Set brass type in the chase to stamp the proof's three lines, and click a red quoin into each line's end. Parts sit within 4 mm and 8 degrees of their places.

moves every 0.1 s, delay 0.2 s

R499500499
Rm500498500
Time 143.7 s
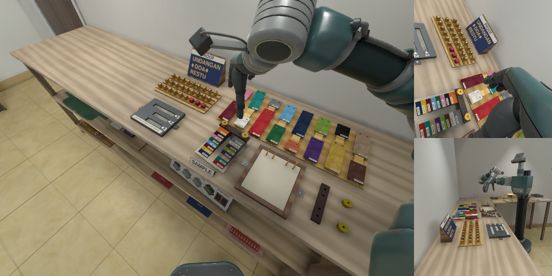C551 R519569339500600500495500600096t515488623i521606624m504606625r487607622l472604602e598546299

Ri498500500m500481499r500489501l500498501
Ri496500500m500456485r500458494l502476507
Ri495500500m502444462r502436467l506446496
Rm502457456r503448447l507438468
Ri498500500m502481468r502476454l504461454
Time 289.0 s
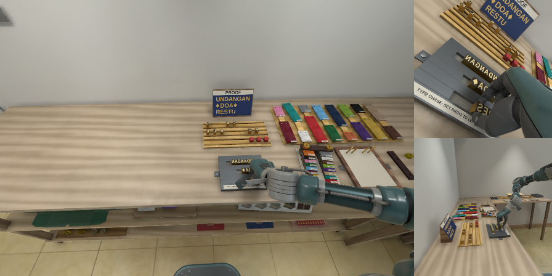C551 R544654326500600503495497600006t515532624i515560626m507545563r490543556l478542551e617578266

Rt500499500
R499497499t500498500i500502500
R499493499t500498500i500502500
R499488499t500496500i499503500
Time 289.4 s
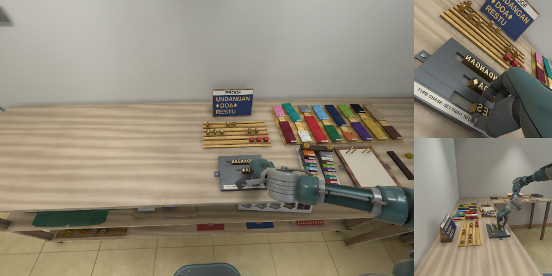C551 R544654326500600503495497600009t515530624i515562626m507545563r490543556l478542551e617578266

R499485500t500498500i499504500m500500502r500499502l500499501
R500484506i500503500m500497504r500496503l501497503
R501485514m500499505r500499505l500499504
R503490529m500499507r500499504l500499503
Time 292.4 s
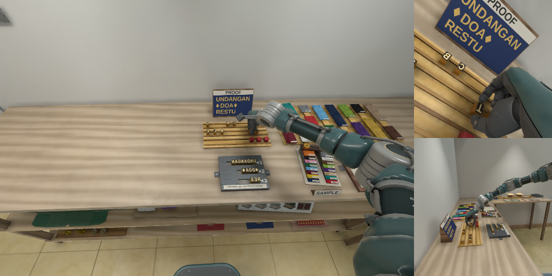C551 R551653387500600501495499600013t515527624i515567626m507543574r490540566l479539559e596582294

hold
R499498499
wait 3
Rt500504500i500494500
R499500499
Rt500504500i500494499
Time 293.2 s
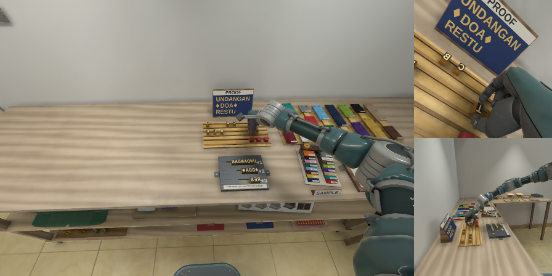C551 R551652387500600501495499600013t515527624i515567626m507543574r490540566l479539559e596581294

Rt500504500i501493499
Rt500501500i500496499
Rt500505498i501493498m500500499r500500499l500500499
R499496499t501510497i502490497m500500497r500500497l501500497
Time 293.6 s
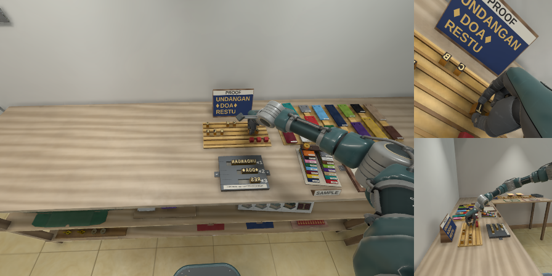C551 R551652387500600501495499600007t515531625i516561626m507543574r490540566l479539559e596582294

R499492499t501512496i502489496
R500487499m500500497r500500497
R500486498m500500497r500500497l501500497
R498486495499495500500t501511497m500500497
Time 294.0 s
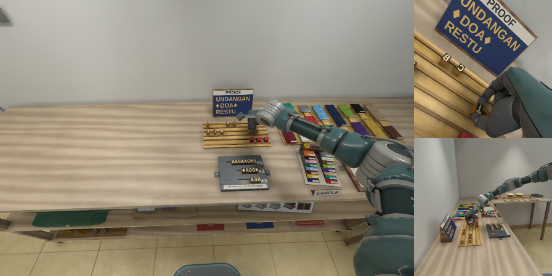C551 R550650387500600501495499600006t515531624i516559625m507544572r490540563l479539557e597581294

R497487491499489500500m500500497r500500497
R497491485499479500500m500500497r500500497l500500498e512488493
R495495478498470500500
R495498474498464500500m500500497r500501497l500501498
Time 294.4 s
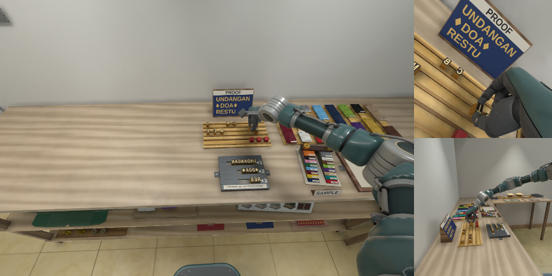C551 R550645385500600500484500599006t515531624i516559625m507544568r490540560l480539554e600577292

R494499473498462500500
R493499473498462499500m500500497
R493499473498462499500
R493499472498461499500m500501498r499501499l500501499
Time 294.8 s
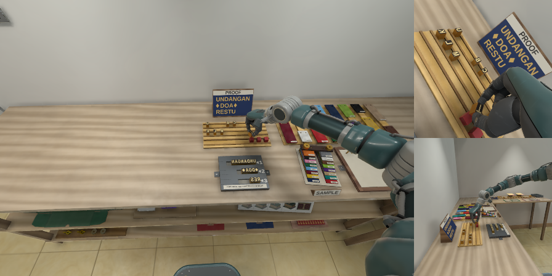C551 R549645376502600498443503582006t515531624i516559625m507544565r490541557l479540552e604575289

R494499472498461499500
R493499472499461498500
R493499473499462498500e494501506
R493500473499462498500t502511497r500502499l500501500e493500508
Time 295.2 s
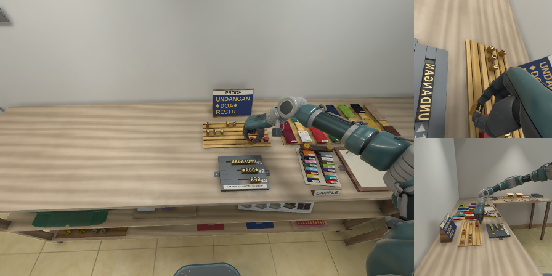C551 R546645365505600497409506540006t515531624i516559625m507545563r490542557l479541551e604576288

R494499473500462498500e493500508
R494500472500461498500e492501508
R495499472500461498500
R494500472500462497500
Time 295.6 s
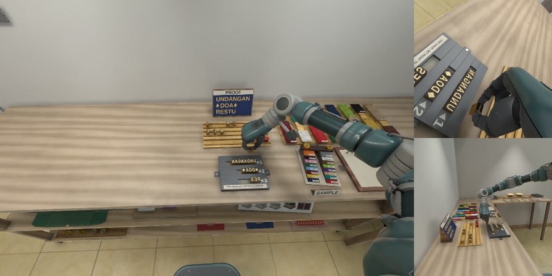C551 R544645354509600501401509486006t515531624i516559625m507545563r490543556l478542551e602576290

R494499472501462497500
R494499472501462498500
R495499472501462499500e496497505
R495500472502462499500e497496505
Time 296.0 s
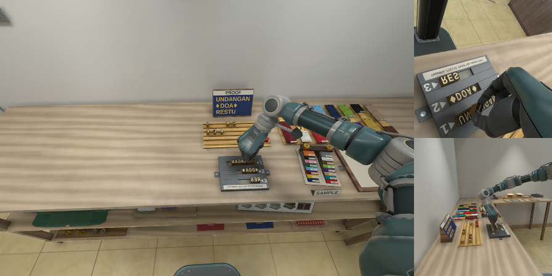C551 R542645341510599509429513431006t516531624i516559625m507545563r490543556l478542551e599577293

R495500473502463499500e497497504
R495501474502466499500
R496502478501470499500
R497505483501478499500
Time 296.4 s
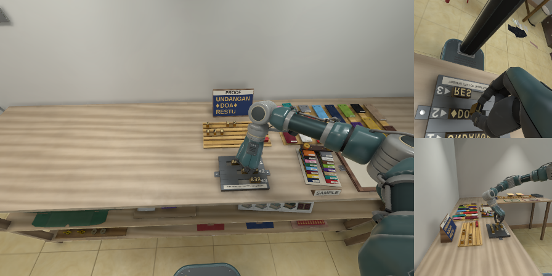C551 R540645331505599515470516406006t516531624i516559625m507545563r490543556l478542551e598575295

R498506490501487500500
R499504494500494500500
hold
hold
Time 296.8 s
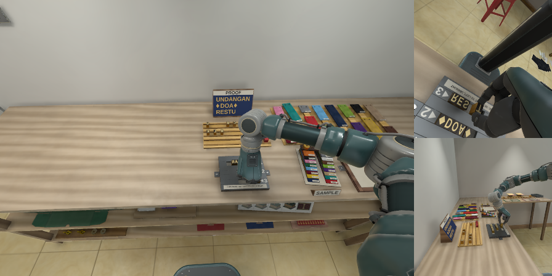C551 R539647324500598518504518402006t516531624i516559625m507545563r490543556l478542551e598576295

hold
R499503499
R499507498500501501500
R500508498
R500507499500500501500
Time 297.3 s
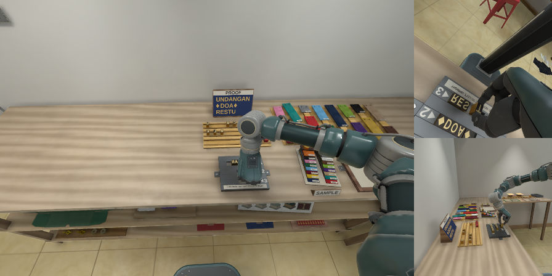C551 R539648324500598518504518402006t516531624i516559625m507545563r490543556l478542551e598577295

R500505499
R500504499
R500502498
R500501498
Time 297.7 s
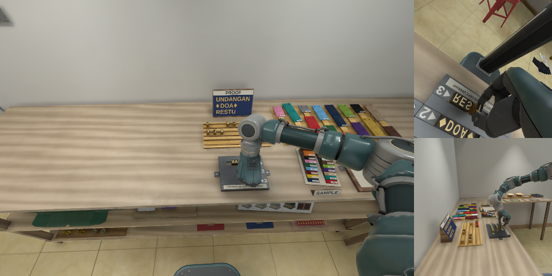C551 R539651324499598517504518402006t516531624i516559625m507545563r490543556l478542551e598578294

R500501499496500500500
R501503502492500499500
R500503504488500499500
R500503504486500499500
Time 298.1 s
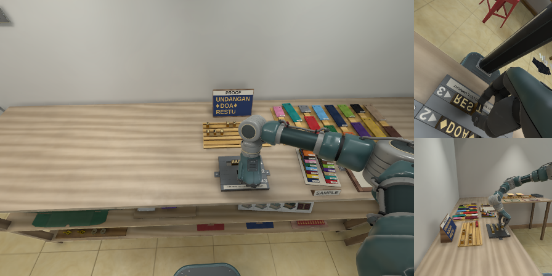C551 R540652324499599514503514401006t516531624i516559625m507545563r490543556l478542551e596579296

R499501503490500500500
hold
hold
R500500498501500499500
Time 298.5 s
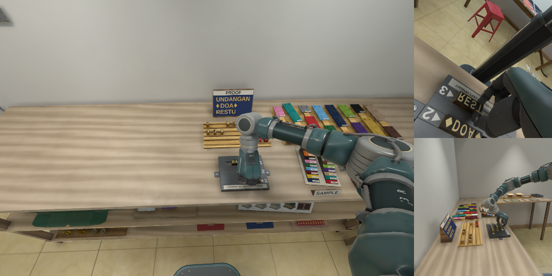C551 R540653325500600498504498400006t516531624i516560625m507545563r490543556l478542551e591581298

R499500499
hold
hold
hold
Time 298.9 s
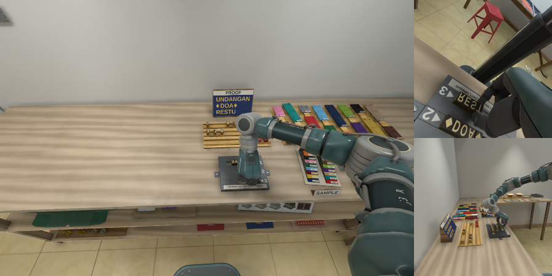C551 R540653325500600499504499400006t516531624i516560625m507545563r490543556l478542551e591581299

Rt501506499i501495499
R499500499t501500500i500499500
Rt500499500i500501500
Rt500498500i500501500
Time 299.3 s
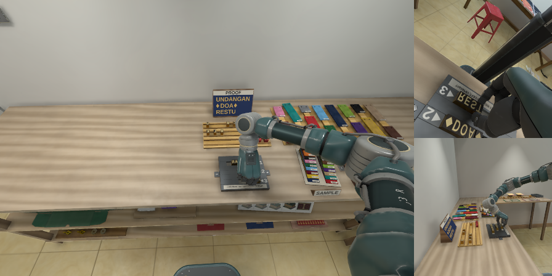C551 R540653325500600499503499400007t516531624i516560626m507545563r490543556l478542551e591581299

R500496499t500498500i500502500
R500492499t500497500i500503500
R499488499t500498500
R499486500500501500500t500499500i500503500m500500502r500499502l500499501e503492501
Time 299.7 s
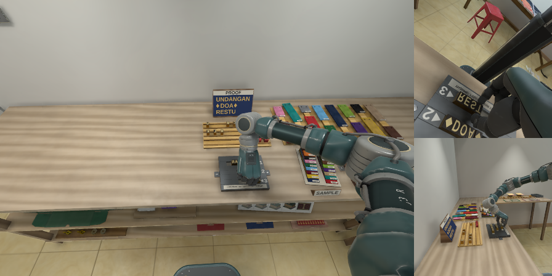C551 R540652325500600499504499400011t516528624i516563626m507545563r490543556l478542551e592580298

R497485503500505500500i499503500m500499506r500498506l501498505e502491502
R495486507500511500500r500498504l500499504
R490490515500521500500t499500500r500498506l500499503
R486495523500530500500m499500502r500499505l501498503
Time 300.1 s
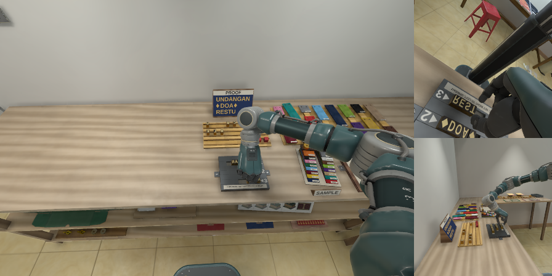C551 R539646327500600499496499400013t516527624i515566626m507544568r490541560l478540555e593577299

R483499527500536500500m499500502r500499505l501498503
R483500528500538500500r500500502
R483500528500538499500m500500502r500500501l500500502e498502501
R483500528501538499500m500500502e500501500
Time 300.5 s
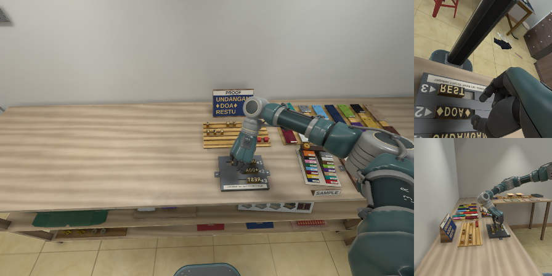C551 R533645337499600499450498414014t515527624i515567626m506544570r490540565l479538558e591579299

R483499528501538500500m500500502l500501501e501502499
R483500528501538500500m500500502e502503497
R483500528501538500500m500500502e501503498
R483500528501538500500m500500502e501501499
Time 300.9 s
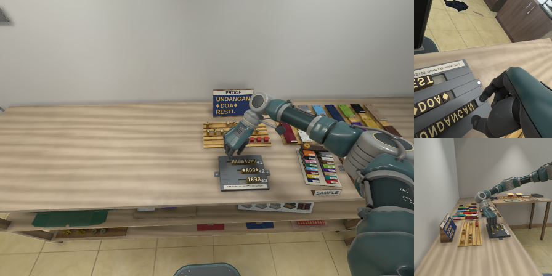C551 R526645350499600499412499453013t515527624i515567626m506543572r490540566l478539559e591580299

R483499528501538500500
R482499528501538499500
R482500528501538499500
R482500528501538500500
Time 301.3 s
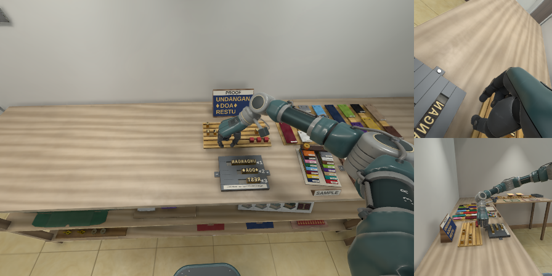C551 R520645361499600499400499500013t515527624i515567626m506543573r490540566l478539559e591580299

R482499527501538500500e492490510
R483500527501537499500
R483499527501536499500
R482500526501536499500
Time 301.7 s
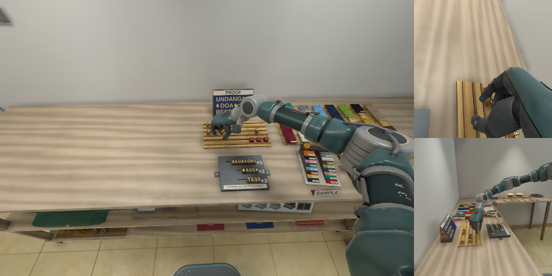C551 R513645374500600499418500558013t515527624i515567626m506543574r490540566l479539559e587576303

R482499527501537499500
R483500528501538499500
R484501527501536499500
R485501523501532499500
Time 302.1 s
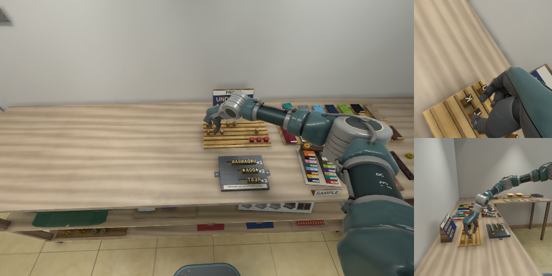C551 R506645386499600499459500591013t515527624i515567626m506543574r490540566l479539559e576577309

R489501517501524499500
R493501510500516499500
R497501504500508499500e486499504
R498500501
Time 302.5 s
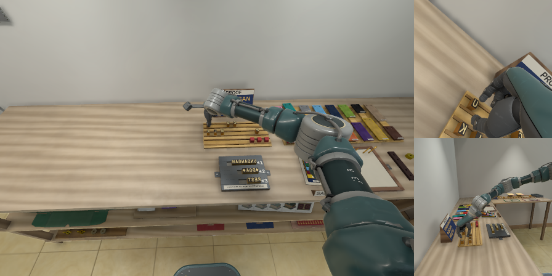C551 R502645394499600500492500600013t515527624i515567626m506543574r490540566l479539559e566579312

hold
hold
R499505503
R499511506
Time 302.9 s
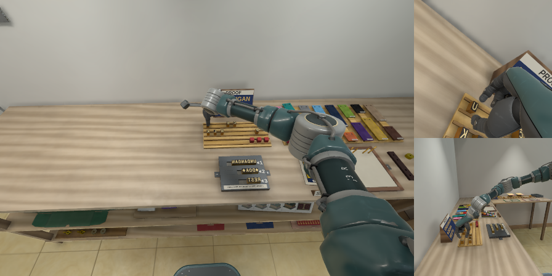C551 R502646395500600500497500600013t515527624i515567626m506543574r490540566l479539559e562579313

R499514505
R499513502
R499508499
hold
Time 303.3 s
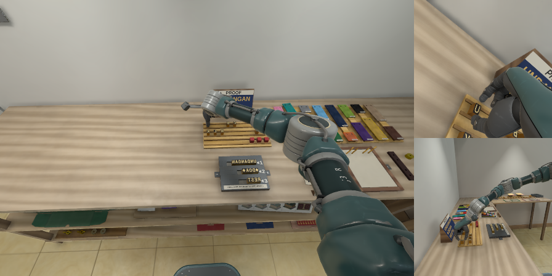C551 R502650397500600500496500600013t515527624i515567626m506543574r490540566l479539559e560581313

R500499499
hold
hold
hold
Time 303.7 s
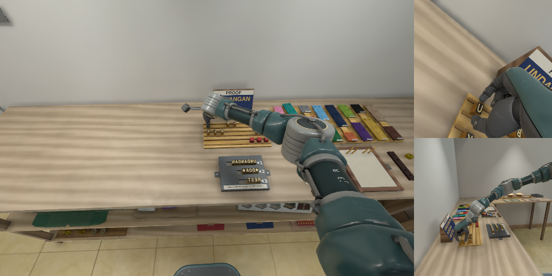C551 R502652397500600500496500600013t515527624i515567626m506543574r490540566l479539559e559582313

R499500499t500504500i500494500
hold
Rt500504500i500494500
Rt500504500i501494500
Rt500499500i500497500
Rt501504499i501494498
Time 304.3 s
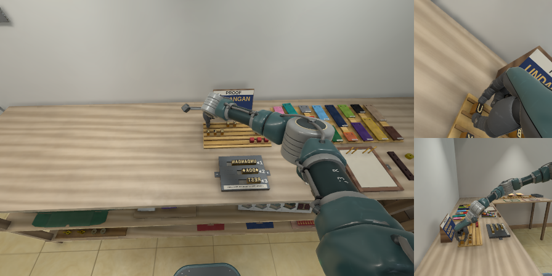C551 R502652397500600500496500600007t515530624i515562626m506543574r490540566l479539559e559582313

R499497499t501508497i501491496m500500497r500500497l500501498
R499493498t501512497i502489496l501500497
R499487498m500500497r500500497l501501497
R500485498t501512497m500500497r500500497l501501498
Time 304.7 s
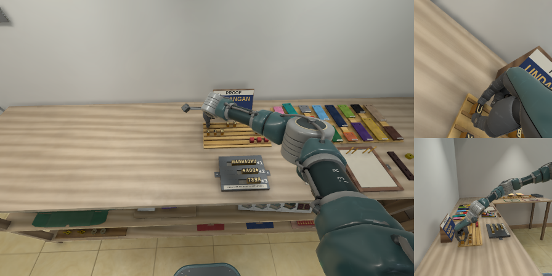C551 R501652397500600500496500600006t515530624i516560625m506543573r490540565l478539559e559582313

R502487493501500500500m500500497r500500497l501500498
R506491485t501511497m500500497l500500498
R512494472502500500500m500500497r500500497l500500498e531497492
R518496460503500500500e541498486
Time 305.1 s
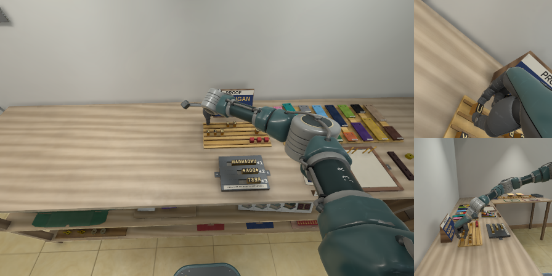C551 R502647395500600501496499600005t515531624i516560625m506544569r490540561l479540555e564580313

R521498452504500500500m500500497r500501497l500501498e545500481
R522499450504500500500e542502478
R521500450503500500500m500500497l500501498e539503476
R521499451503500500500e537501475
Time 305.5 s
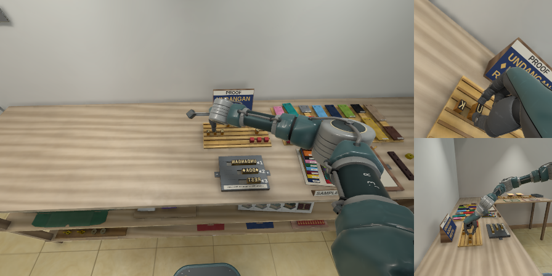C551 R509645382500600505496495600006t515531624i516560625m506544566r490540558l479540553e578579308

R521500450503500500500m500501498r499501499l500501499e535501473
R522500451504500500500e533500472
R522500451504500500500e531500470
R522500451503500500500r500502499e529499469
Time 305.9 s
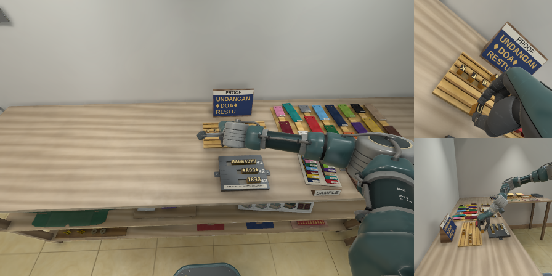C551 R519645359499599511497489599006t515531624i516560625m507544563r490541557l478542551e597580294

R521500451503500499500e528498468
R521500452504500499500e526497467
R519501455503499500500e523495468
R517503461503500500500
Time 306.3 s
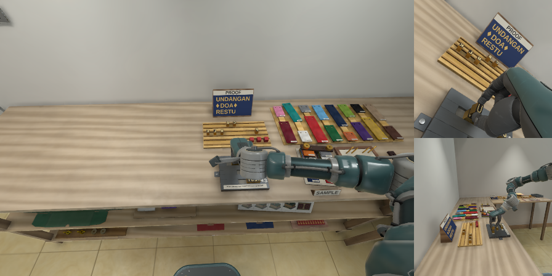C551 R529645339500599517496483598006t515531624i516560625m507545563r490543556l478542551e608579281

R512504472502500500500
R507505482
R502504492
R500502497
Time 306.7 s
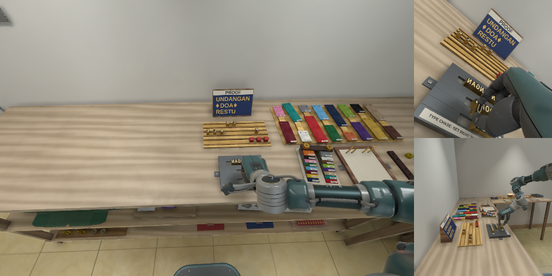C551 R536647326499598521496479598006t515531624i516560625m507545563r490543556l478542551e614578272

hold
hold
R500503500499501500500
R500506501498501500500
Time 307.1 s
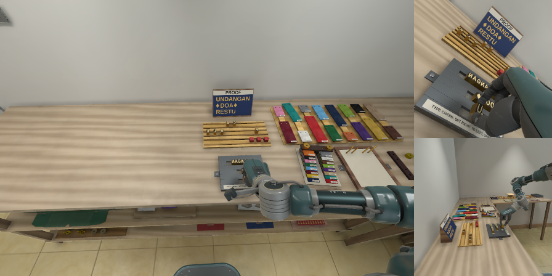C551 R536647324499598521496479598006t515531624i516560625m507545563r490543556l478542551e614578272

R500507501
R500507500
R500506499
R500504498
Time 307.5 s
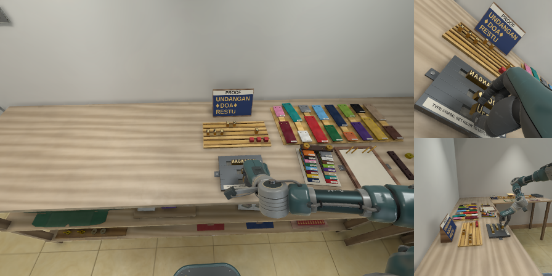C551 R537650325500598519497481598006t515531624i516560625m507545563r490543556l478542551e614579272

R500502497
R500501497499500500500
R500501500496500500500
R500502503492500500500
